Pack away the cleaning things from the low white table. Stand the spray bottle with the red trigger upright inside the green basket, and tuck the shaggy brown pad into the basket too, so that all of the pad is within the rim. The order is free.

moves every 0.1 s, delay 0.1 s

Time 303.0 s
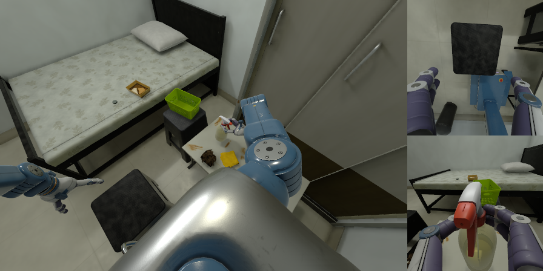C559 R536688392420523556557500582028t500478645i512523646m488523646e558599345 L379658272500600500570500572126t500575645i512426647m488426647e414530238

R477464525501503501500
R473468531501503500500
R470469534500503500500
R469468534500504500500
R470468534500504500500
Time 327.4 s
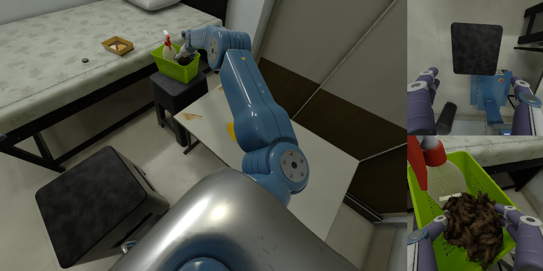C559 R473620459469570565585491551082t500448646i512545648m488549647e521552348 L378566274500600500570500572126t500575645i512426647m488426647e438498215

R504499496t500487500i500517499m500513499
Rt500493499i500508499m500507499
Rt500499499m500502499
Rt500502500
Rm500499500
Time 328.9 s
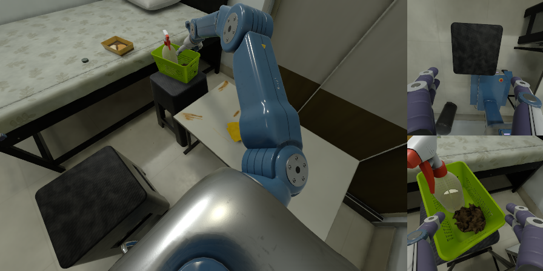C559 R481604456468569565585491551110t500436646i512563647m488563646e533537344 L378566274500600500570500572126t500575645i512426647m488426647e438498215

R512489493
R506495495
hold
hold
hold
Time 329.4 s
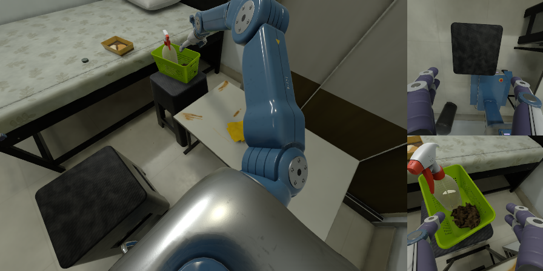C559 R485601455469570565585491551110t500436646i512563647m488563646e536535344 L378566274500600500570500572126t500575645i512426647m488426647e438498215

hold
hold
hold
hold
hold
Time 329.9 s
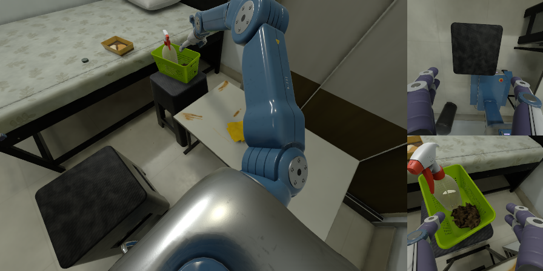C559 R484601455469570565586491551110t500436646i512563647m488563646e536535344 L378566274500600500570500572126t500575645i512426647m488426647e438498215

hold
hold
hold
hold
hold
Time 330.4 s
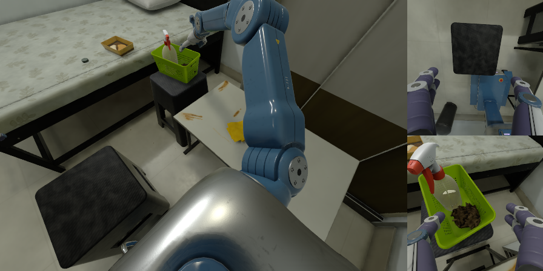C559 R484601455469570565586491551110t500436646i512563647m488563646e536535344 L378566274500600500570500572126t500575645i512426647m488426647e438498215

done
